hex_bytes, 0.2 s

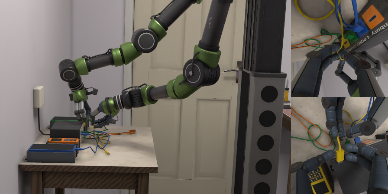R -240 447 1885, 27 94 -19, -21 -14 -97, 21, tips 0 -19 129, 12 19 131, -12 19 131. L -202 448 1868, -58 69 43, -80 -38 -47, 0, tips 0 6 147, 12 -7 148, -12 -6 148. Base. Camera 1347, 1 17 98, 100 -3 0

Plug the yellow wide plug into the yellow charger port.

8057FE80384C804814E978008217FF8007DF8018007DF801800800800800800800FFF800800800800800800800800800800800800
